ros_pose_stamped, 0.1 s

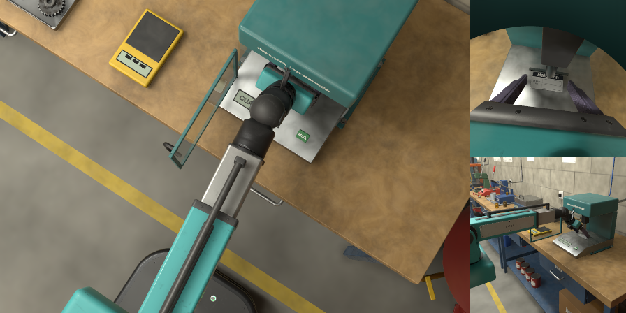R 859 71 86, 68 0 -73, 1 -100 0, 106. Camera 422 -31 1441, 12 9 -99, 54 -84 -1
pose: {position: {x: 0.8589, y: 0.0712, z: 0.0864}, orientation: {x: 0.930, y: 0.003, z: 0.367, w: 0.000}}
gripper: {position: 0.1058}

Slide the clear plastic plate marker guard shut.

pose: {position: {x: 0.8154, y: 0.0713, z: 0.1135}, orientation: {x: 0.931, y: -0.002, z: 0.365, w: 0.000}}
